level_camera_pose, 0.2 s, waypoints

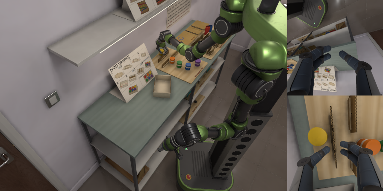R 156 1124 1572, 23 97 13, 80 -11 -59, 25, tips 0 -22 145, 12 21 147, -12 21 147. L 102 986 534, -12 93 36, -90 5 -43, 20, tips 0 19 145, 12 -18 147, -12 -18 147. Base. Camera 2062, -1 74 68, 100 2 0
R539781643523597513580489441025t500500500i500500500m500500500 L525746384488593536410505457020t500500500i500500500m500500500 B500500500

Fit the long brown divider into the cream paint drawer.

R539782643523597513580490440024t500502500i500498500m500498500 L525747384488592536410505457020t500502500i500500501
